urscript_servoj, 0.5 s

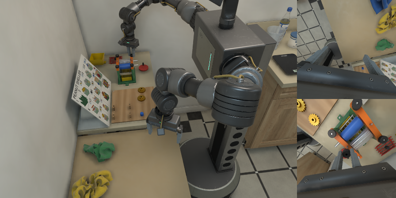R joints 112 62 -128 103 -70 6 -105, 461 -481 176, 0 1 -100, 81 -59 0, 24. L joints 137 49 -131 132 -68 20 -136, 400 339 314, 1 0 -100, 84 -54 1, 110. Torso joints 844. Base. Camera 508 874 1059, -7 -71 -70, -99 16 -6
servoj([1.9489, 1.0834, -2.2272, 1.8032, -1.2182, 0.1002, -1.8300]) # right
rq_move(200) # right
servoj([2.3960, 0.8543, -2.2839, 2.3070, -1.1946, 0.3433, -2.3806]) # left
rq_move(0) # left
set_torso([0.844])
set_base([0.000, 0.000, 0.0000])

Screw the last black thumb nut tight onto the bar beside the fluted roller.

servoj([1.9352, 1.1456, -2.2554, 1.6315, -1.2075, 0.1222, -2.0913]) # right
rq_move(255) # right
set_base([0.000, 0.000, -0.0002])
